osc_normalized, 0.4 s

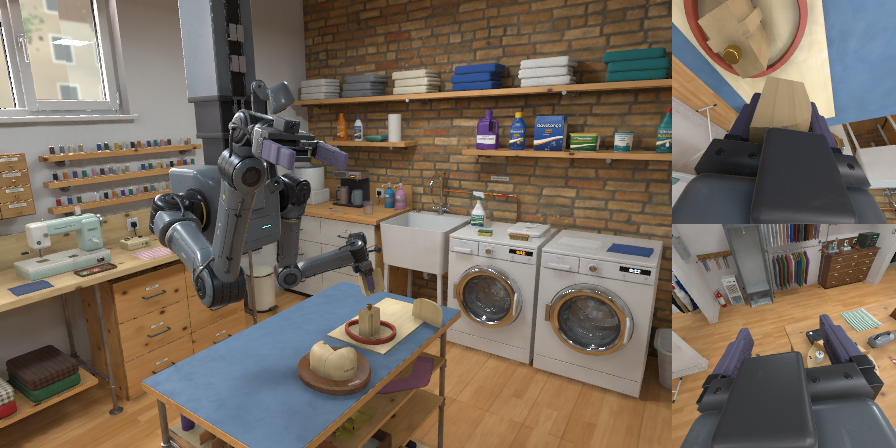R 684 -377 836, 95 -24 -21, -22 -97 10, 94. L 121 597 192, 10 21 -97, -84 54 3, 60. Base. Camera 1154 -928 903, -60 76 -23, 79 61 -3

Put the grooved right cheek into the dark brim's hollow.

[0.000, 0.000, 0.000, 0.000, 0.000, 0.000, -1.00, 0.276, -0.528, 0.004, -0.016, 0.103, -0.460, -0.06, 0.000, 0.000, 0.000]
